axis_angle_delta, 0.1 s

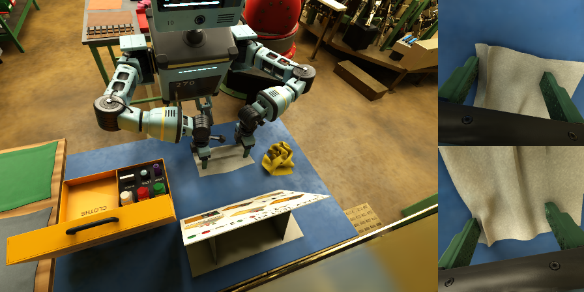R 474 -69 14, 0 0 -100, 100 1 0, 79. L 470 128 14, 0 1 -100, 100 1 0, 76. Base. Camera 991 -206 812, -56 23 -80, 31 95 6

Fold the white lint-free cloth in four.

right position: 0.4 0.0 -0.3; rotation: -0.58 0.11 0.80 0.1; gripper: 8.6
left position: 0.3 0.0 -0.3; gripper: 8.0
